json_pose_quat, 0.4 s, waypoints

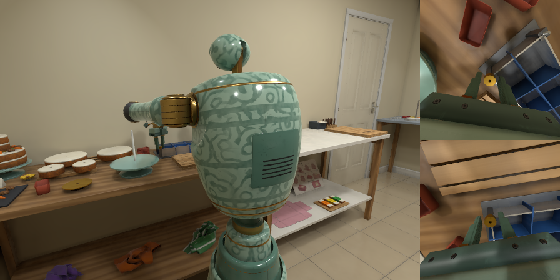R 618 -69 921, 0 2 -100, -9 100 2, 36. L 619 215 922, 0 0 -100, 57 -82 0, 36. Base. Camera -572 416 1222, 89 -40 -22, -42 -91 -3
{"right": {"position": [0.618, -0.069, 0.921], "rotation": [0.000, 0.043, -0.999, -0.009], "gripper": 0.036}, "left": {"position": [0.619, 0.215, 0.922], "rotation": [0.001, -0.954, -0.301, 0.002], "gripper": 0.036}, "base": [0.000, 0.000, 0.000]}

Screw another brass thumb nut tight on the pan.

{"right": {"position": [0.619, -0.069, 0.922], "rotation": [-0.003, 0.475, -0.880, -0.009], "gripper": 0.037}, "left": {"position": [0.618, 0.216, 0.923], "rotation": [0.001, -0.729, -0.684, 0.003]}, "base": [0.000, 0.000, -0.001]}
